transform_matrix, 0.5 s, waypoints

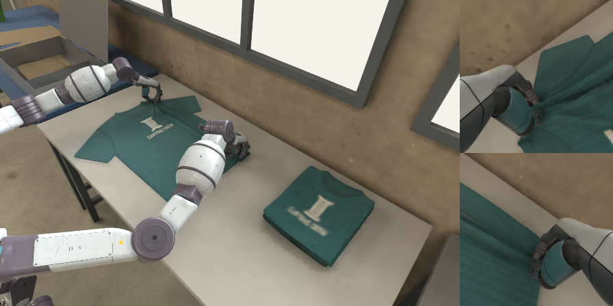R 1026 -308 818, 0 0 -100, 100 -3 0, 4, tips 24 53 146, 29 74 150, 6 81 151. L 1050 296 818, 0 0 -100, -100 4 0, 3, tips 23 -54 146, 29 -74 151, 7 -80 151. Base. Camera 294 -903 1709, 56 48 -68, 67 -74 3
right matrix: 0.033 0.999 -0.001 1.026 0.999 -0.033 -0.004 -0.308 -0.004 -0.001 -1.000 0.818; gripper: 0.004; thumb: 0.024 0.053 0.146; index: 0.029 0.074 0.150; middle: 0.006 0.081 0.151
left matrix: -0.038 -0.999 -0.003 1.050 -0.999 0.038 -0.001 0.296 0.001 0.003 -1.000 0.818; gripper: 0.003; thumb: 0.023 -0.054 0.146; index: 0.029 -0.074 0.151; middle: 0.007 -0.080 0.151
base: 0.000 0.000 0.000

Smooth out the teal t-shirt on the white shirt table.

right matrix: 0.033 0.999 0.000 1.026 0.999 -0.033 -0.004 -0.308 -0.004 0.000 -1.000 0.818; gripper: 0.015; thumb: 0.022 0.040 0.152; index: 0.030 0.079 0.154; middle: 0.006 0.082 0.154
left matrix: -0.038 -0.999 -0.004 1.049 -0.999 0.038 -0.001 0.296 0.001 0.004 -1.000 0.818; gripper: 0.015; thumb: 0.022 -0.040 0.151; index: 0.029 -0.079 0.153; middle: 0.006 -0.081 0.154
